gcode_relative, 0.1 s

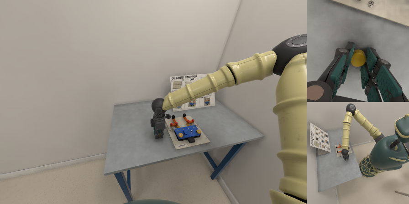R 572 -13 24, 0 0 -100, -97 -26 0, 23. Base. Camera 139 3 577, 82 3 -57, 4 -100 0

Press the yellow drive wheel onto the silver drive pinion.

G91 G1 X-0.3 Y-3.1 Z7.1 A0.0 B0.0 C0.0 S0.0
